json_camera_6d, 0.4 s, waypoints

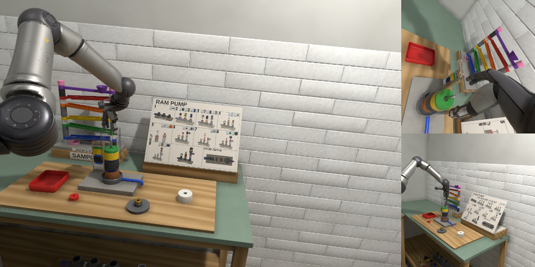R -344 -18 998, -9 94 34, -67 -31 67, 69, tips 13 -1 105, 20 81 106, 5 80 105, -8 35 47. Base. Camera 611, 9 -94 -34
{"arm": {"position": [-0.344, -0.018, 0.998], "rotation": [-0.736, 0.172, -0.655, -0.672, -0.308, 0.673], "gripper": 0.069, "thumb": [0.013, -0.001, 0.105], "index": [0.020, 0.081, 0.106], "middle": [0.005, 0.080, 0.105], "ring": [-0.008, 0.035, 0.047]}, "base": [0.000, 0.000, 0.000]}

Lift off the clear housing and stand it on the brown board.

{"arm": {"position": [-0.337, -0.091, 0.972], "rotation": [-0.735, 0.171, -0.656, -0.672, -0.308, 0.673], "gripper": 0.054, "thumb": [0.013, 0.016, 0.105], "index": [0.020, 0.073, 0.107], "middle": [0.005, 0.071, 0.105], "ring": [-0.008, 0.036, 0.047]}, "base": [0.000, 0.000, 0.000]}
